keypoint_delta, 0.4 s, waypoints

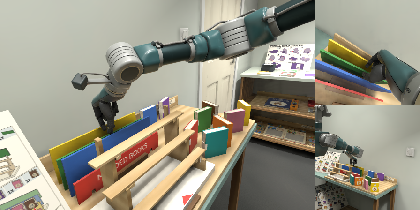R -164 238 478, 0 100 1, -72 -1 69, 7, tips 15 31 124, 15 62 126, 6 44 74, -10 40 66, -21 40 59. Base. Camera 373, -2 34 94, 100 5 0

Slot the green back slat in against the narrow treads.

R500515500503499496497499503t500501500i500499500m500500500r500500500l500500501 B500500500
